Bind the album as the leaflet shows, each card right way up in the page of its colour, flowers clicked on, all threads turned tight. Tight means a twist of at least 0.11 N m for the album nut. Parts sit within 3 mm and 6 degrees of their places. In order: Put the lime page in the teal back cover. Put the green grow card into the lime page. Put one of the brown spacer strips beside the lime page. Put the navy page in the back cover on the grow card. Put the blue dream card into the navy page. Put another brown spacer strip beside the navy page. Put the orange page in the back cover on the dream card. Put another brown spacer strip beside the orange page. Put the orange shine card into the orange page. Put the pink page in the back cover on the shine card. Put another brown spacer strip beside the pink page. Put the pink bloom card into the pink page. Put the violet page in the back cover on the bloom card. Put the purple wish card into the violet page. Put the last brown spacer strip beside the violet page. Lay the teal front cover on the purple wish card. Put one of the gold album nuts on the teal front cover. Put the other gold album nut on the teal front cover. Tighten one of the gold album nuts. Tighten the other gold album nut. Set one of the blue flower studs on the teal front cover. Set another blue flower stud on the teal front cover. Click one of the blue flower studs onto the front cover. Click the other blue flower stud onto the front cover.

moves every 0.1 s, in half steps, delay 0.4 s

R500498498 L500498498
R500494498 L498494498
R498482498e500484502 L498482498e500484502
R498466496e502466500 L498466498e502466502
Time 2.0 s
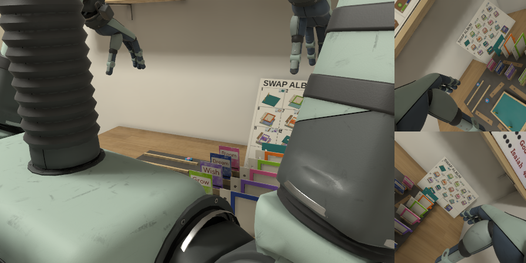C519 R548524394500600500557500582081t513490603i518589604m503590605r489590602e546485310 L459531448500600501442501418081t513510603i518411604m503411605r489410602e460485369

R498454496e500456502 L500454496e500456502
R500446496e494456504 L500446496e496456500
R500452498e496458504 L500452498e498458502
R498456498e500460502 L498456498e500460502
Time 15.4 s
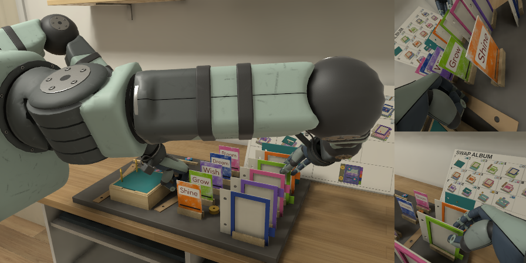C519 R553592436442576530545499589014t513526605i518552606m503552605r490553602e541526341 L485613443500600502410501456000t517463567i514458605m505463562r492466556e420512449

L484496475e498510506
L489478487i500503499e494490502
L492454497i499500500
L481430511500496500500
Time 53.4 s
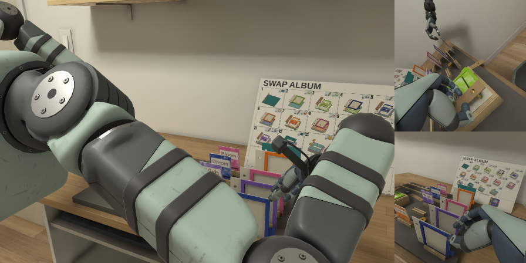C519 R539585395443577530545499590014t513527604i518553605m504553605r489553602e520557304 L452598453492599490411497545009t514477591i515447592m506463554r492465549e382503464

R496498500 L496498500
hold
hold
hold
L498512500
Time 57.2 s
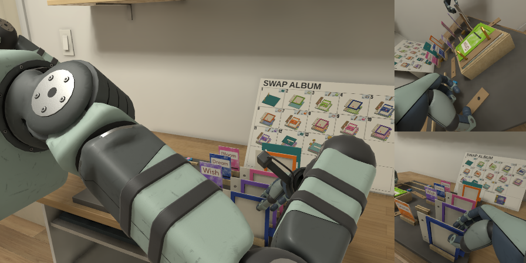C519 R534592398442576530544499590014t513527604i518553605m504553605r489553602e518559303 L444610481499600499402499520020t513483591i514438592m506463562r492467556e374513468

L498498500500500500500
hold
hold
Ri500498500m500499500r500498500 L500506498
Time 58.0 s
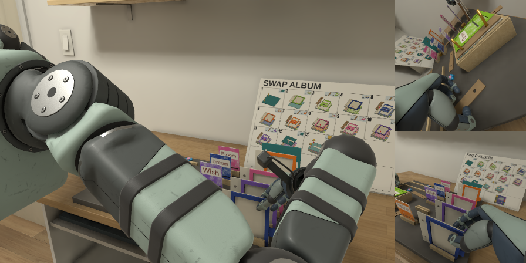C519 R534592398442576530544499590014t513527604i518553605m504553605r489553602e518559303 L444614483500600501401500517020t513483591i514438592m506463562r492467556e374516469

Rt500504500i500494500m500495500r500495500
Rt500504500m500495500r500496500
Rt500502500m500500499r500496500
Rt501507497i499495498m500500499r500495500
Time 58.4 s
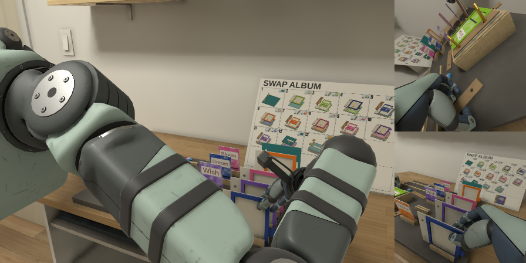C519 R534592398442576530544499590005t513530604i518547606m504548605r489548602e518559303 L444617483500600501401500517020t513483591i514438592m506463562r492467556e375518469

Rt501512495i499494497m500499498
Rt501514494i499494497m500498498r501497499
R498494500m500498499r501497498
R498474500498500502500t501513495
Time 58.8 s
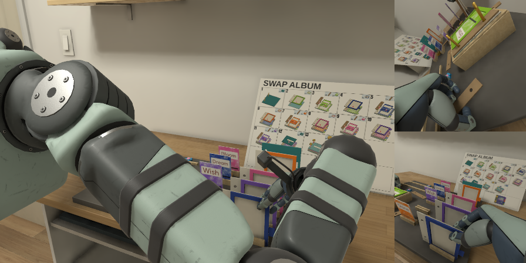C519 R534592397442576530544499590000t513531605i518543606m504544606r489543602e518559303 L444617483500600501401500517020t513483591i514438592m506463562r492467556e375518469

R498454500494500504500i500496498
R498450500483500507500r501498499
R498456502473500512500
R498462504469500516500
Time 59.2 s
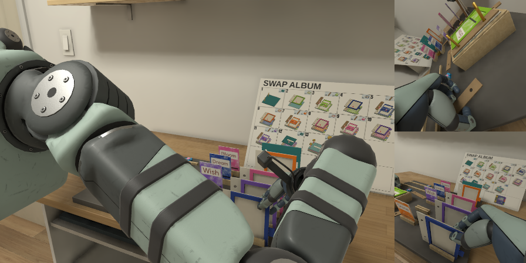C519 R534592398442576530544499590000t513532604i517541605m504543604r489541603e518559303 L444617483500600501401500517020t513483591i514438592m506463562r492467556e375518469

R493466510469500516500
R476474526469500514500 Li500499500
R457484543469500514500
R441492558469500514500
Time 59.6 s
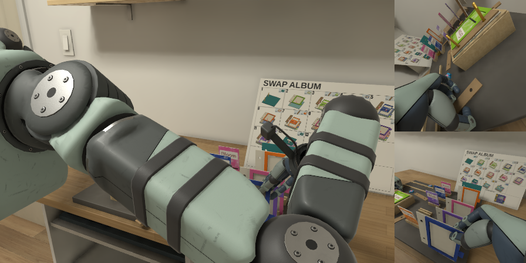C519 R534582397438576521544512589000t513532604i518541605m504543604r489541602e525551307 L444617483500600501401500517020t513483591i514438592m506463562r492467556e375518469

R435496565469500514500
R433500565469500514500
R433500565469502512500e511426611 Li499500500
R433500567469502512500e503444619
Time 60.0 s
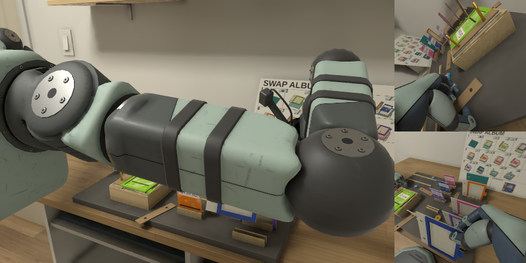C519 R529577403429571503541538583000t513532604i518541605m504543604r490541602e535536318 L444617483500600501401500517020t513483591i514438591m506463562r492467556e375518469

R431500567469502514500
R431500567469502514500
R431500567469502512500
R433504565469502512500
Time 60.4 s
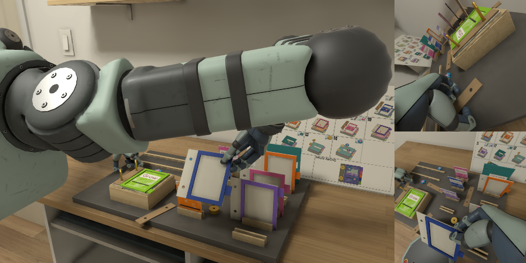C519 R515577417423562486536561570000t513532604i518541605m504543604r490541602e540517339 L444617483500600501401500517020t513483591i514438591m506463562r492467556e375518469

R433508565469502514500
R435518563469502514500
R437528559471500514500
R439536557471500514500
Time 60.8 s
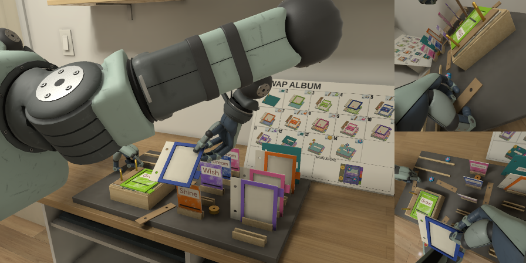C519 R499577432417549473530580553000t513532604i518541605m504543604r490541602e536509366 L444617483500600501401500517020t513483591i514438591m506463562r492467556e375518469

R442540554469502512500
R457542541473502510500
R474538522481502509500
R489522507
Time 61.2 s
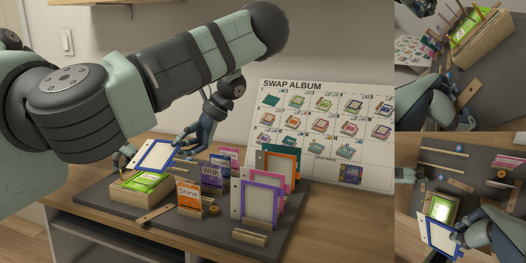C519 R485580446412532464521593532000t513532604i518541605m504543604r490541602e526511391 L444617483500600501401500517020t513483591i514438591m506463562r492467556e375518469

R498506500498500500500
Li500501500
R500498496
hold
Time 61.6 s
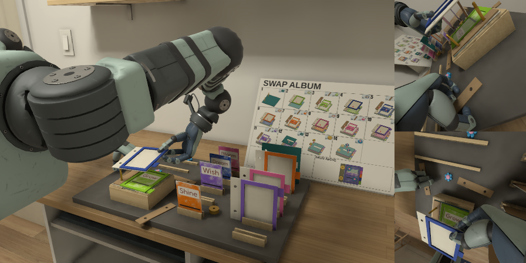C519 R475589455410517460513598512000t513532604i518542605m504543604r490541602e511521408 L444617483500600501401500517020t513483591i514438591m506463562r492467556e375518469

Rt502513495i499497498
R500500496 L502500498
R500500494
hold
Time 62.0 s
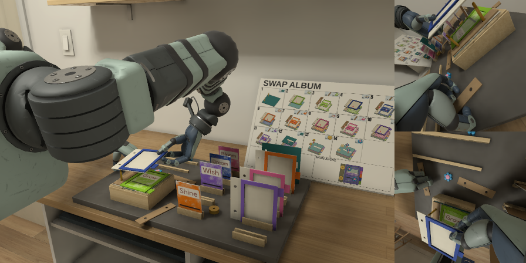C519 R475590456410516459513599511000t513532604i518542605m504543604r490541602e510522409 L444617483500600501401500517020t513483591i514438591m506463562r492467556e375518469

Li500499501
Lt501500500
Lt501499499
hold
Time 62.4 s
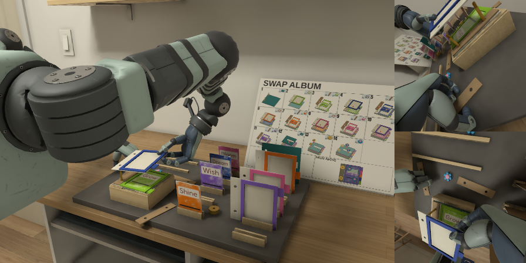C519 R475590455410517459513599511000t513532604i517542605m504543604r490541602e510522409 L444617483500600501401500517020t513483591i514439591m506463562r492467556e375518469

hold
R500502498498502500500 Lt500497500i500503500
R500504496494502500500 Lt500495500i500505500
R498506496492502499500
R498504496494504500500 Li500505500
R498504496494504500500m500498499 Lt500498500i500505500
R500506496494502500500
R498508498496502500500 Lt500498500i500505500
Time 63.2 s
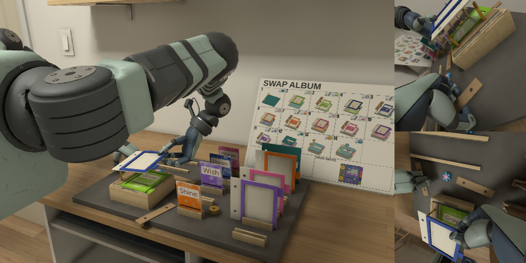C519 R476590455410516460513599509000t513532604i517542605m504543604r490541602e509522409 L445617483500600501401500517015t514480590i514441591m506463562r492467556e375518469

R498510498 Lt500501500i500501500
R498508494 Lt500498499i500503498m500500499r500500498
R498504494 Lm500500497
R498502498 Lt501496499i501504499r500500497
